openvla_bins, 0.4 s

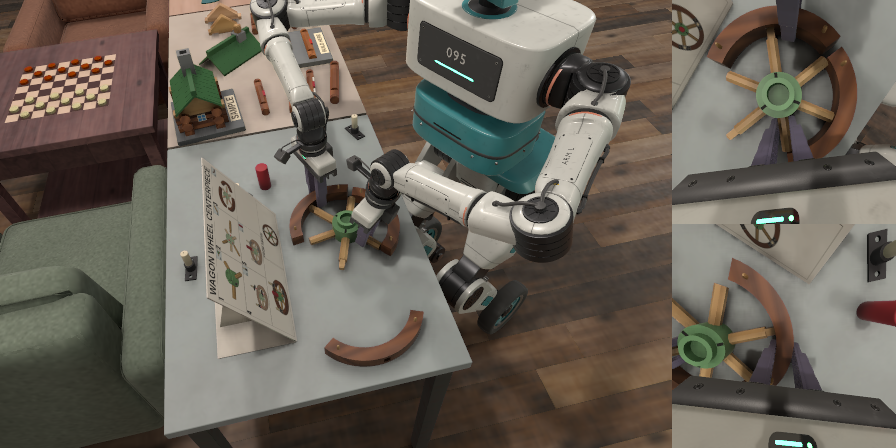R -47 -67 1224, 4 64 77, -55 -63 55, 27. L 68 30 1134, -14 52 84, 60 -63 49, 19. Base. Camera 910, -5 -64 -77

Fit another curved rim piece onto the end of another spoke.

142 135 120 123 130 123 1 121 123 130 132 124 133 1 128 128 128
